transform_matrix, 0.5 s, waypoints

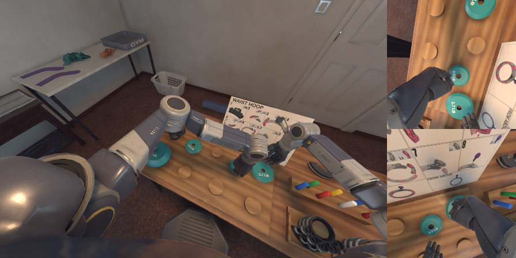R 485 -233 127, -31 64 -70, 34 -61 -71, 14, tips 23 78 101, 21 106 124, 4 107 126, -12 106 122, -28 104 102. L 440 -166 127, 47 -53 -71, 44 -56 70, 13, tips 23 -77 101, 21 -104 125, 4 -106 125, -12 -107 122, -28 -104 102. Base. Camera 107 18 736, 60 16 -78, 26 -97 0
right matrix: 0.886 0.345 -0.309 0.485 0.462 -0.615 0.640 -0.233 0.030 -0.710 -0.704 0.127; gripper: 0.014; thumb: 0.023 0.078 0.101; index: 0.021 0.106 0.124; middle: 0.004 0.107 0.126; ring: -0.012 0.106 0.122; little: -0.028 0.104 0.102
left matrix: 0.770 0.436 0.467 0.440 0.638 -0.560 -0.529 -0.166 0.031 0.705 -0.709 0.127; gripper: 0.013; thumb: 0.023 -0.077 0.101; index: 0.021 -0.104 0.125; middle: 0.004 -0.106 0.125; ring: -0.012 -0.107 0.122; little: -0.028 -0.104 0.102
base: 0.000 0.000 0.000

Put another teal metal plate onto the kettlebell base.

right matrix: 0.887 0.345 -0.308 0.493 0.461 -0.618 0.637 -0.309 0.030 -0.707 -0.707 0.104; thumb: 0.023 0.077 0.101; ring: -0.013 0.106 0.122
left matrix: 0.770 0.433 0.468 0.450 0.637 -0.558 -0.532 -0.243 0.031 0.708 -0.706 0.103; index: 0.021 -0.106 0.125; middle: 0.004 -0.106 0.126
